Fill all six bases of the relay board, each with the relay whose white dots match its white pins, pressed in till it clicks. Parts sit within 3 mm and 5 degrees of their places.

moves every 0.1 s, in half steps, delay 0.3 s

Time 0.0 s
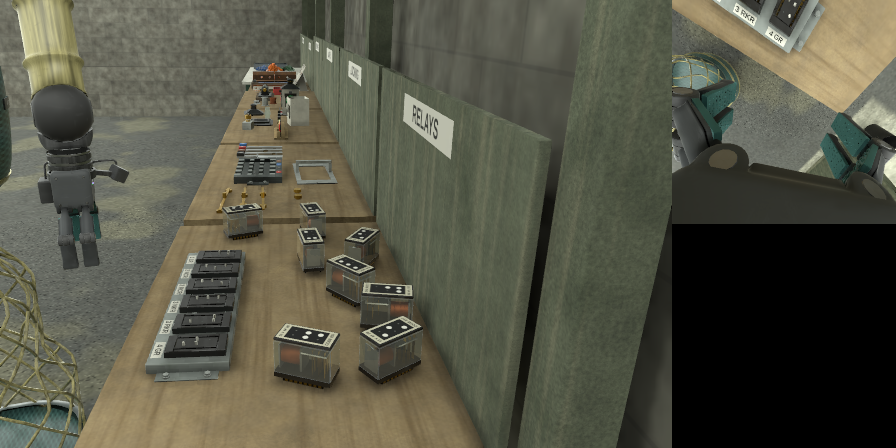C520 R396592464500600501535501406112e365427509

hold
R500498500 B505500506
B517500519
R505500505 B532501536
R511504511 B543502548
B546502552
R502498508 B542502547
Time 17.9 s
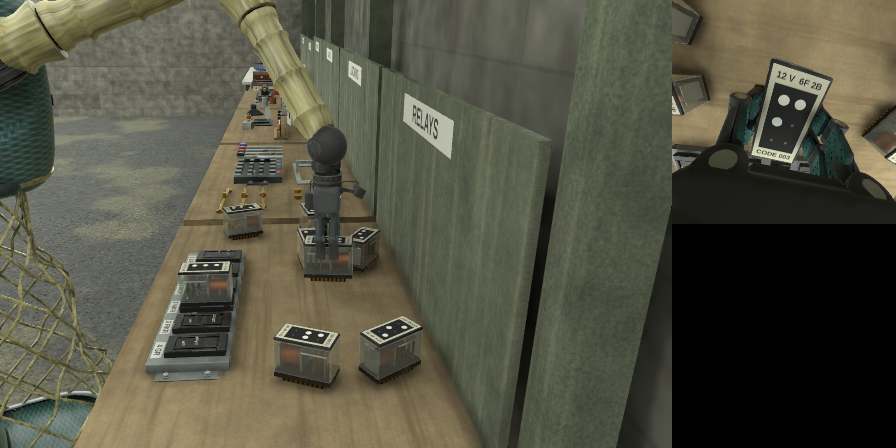C520 R494620545501600499496499400056e429471589

R396494576500494502500e464454527
R396496572500494502500e466456520
R400498571502494500500e467458516
R398502571502492500500e471464508
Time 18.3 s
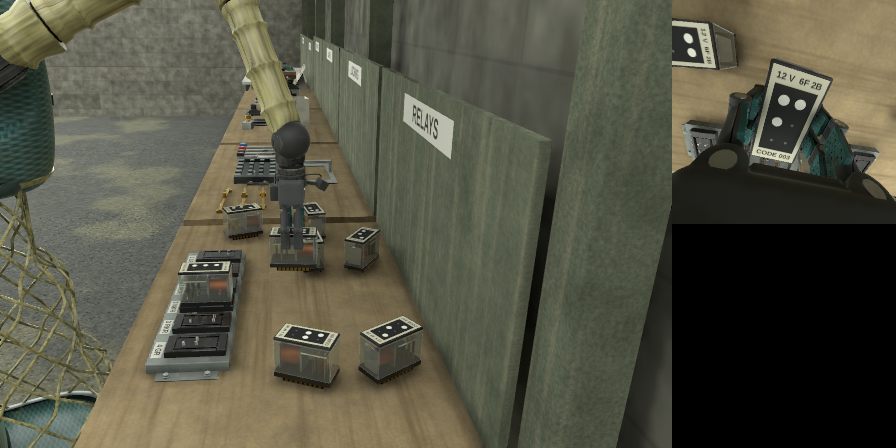C520 R470620561501600499501499400056e420457597

R398500573500492502500e476468500
R398502575500494502500e480472495
R402506573502496502500e489480489
R411508564502496500500e498488478
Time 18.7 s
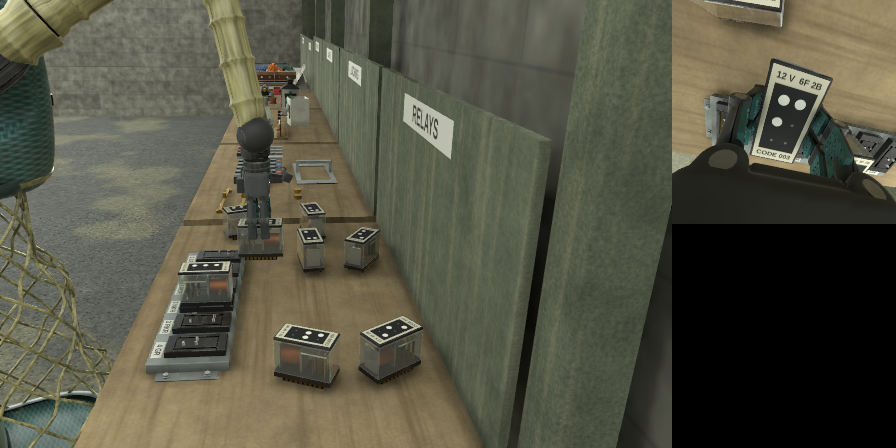C520 R448621576501600500507500400056e414448598

R424512554e508498473
R443516540e516510471
R464514527e516514477
R483508513e511510487
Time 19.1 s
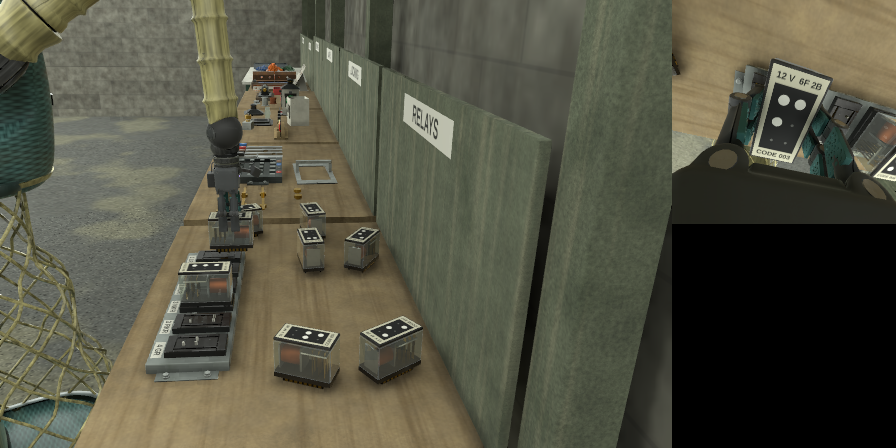C520 R428622591501600499510499401056e413446594

Re504504496
R498498500
hold
hold
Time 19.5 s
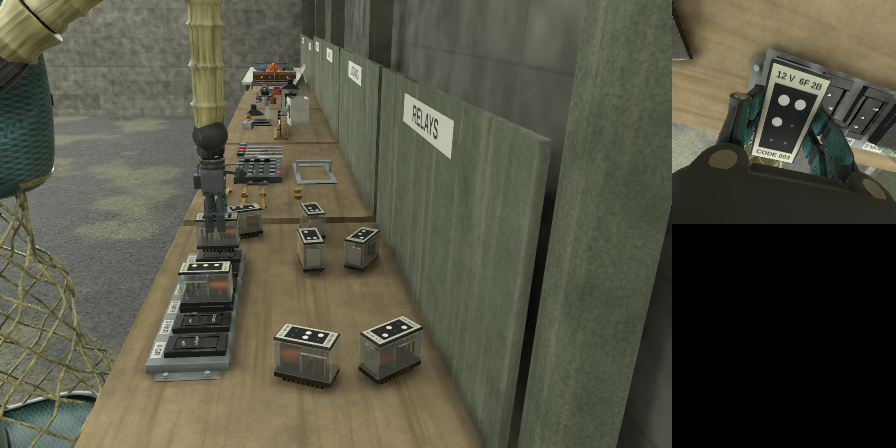C520 R422625596501600500510500401056e416447591

hold
hold
R498498500
hold
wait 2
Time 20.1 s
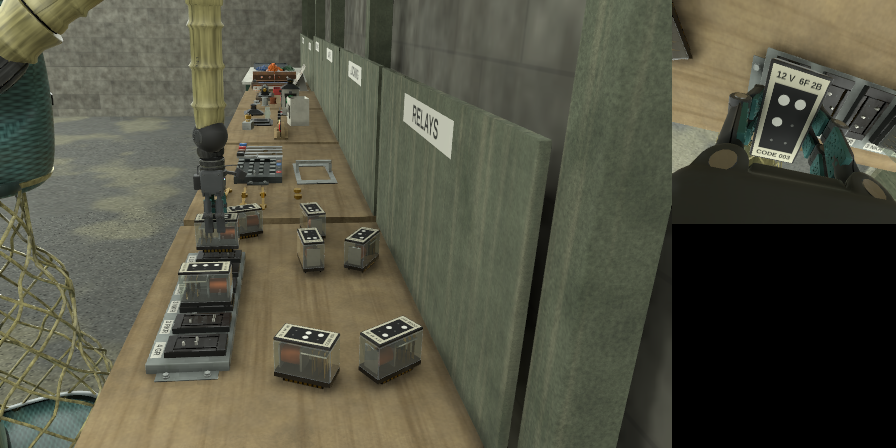C520 R422625596500600500510500401056e416448590

R500504500
R500512498e511514491
R500518498e517520485
R502518500e517522481
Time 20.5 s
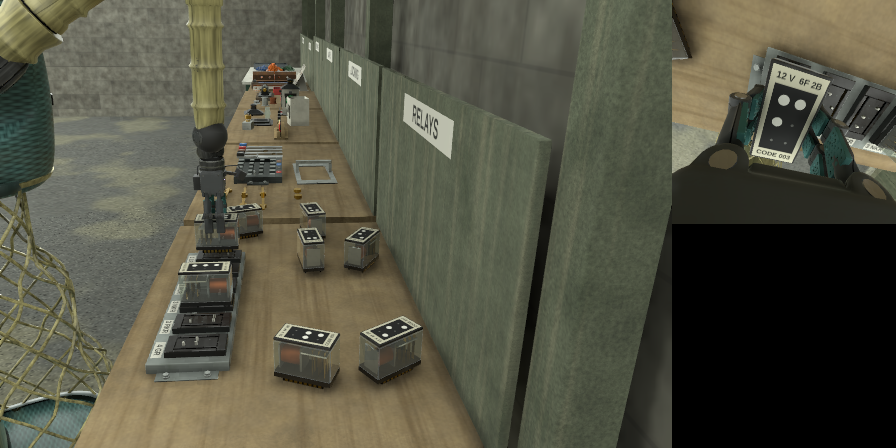C520 R422626596500600500510500401056e416448590

R500518502e520524479
R498520500e520526479
R498522500e519528481
R500524500e520528479
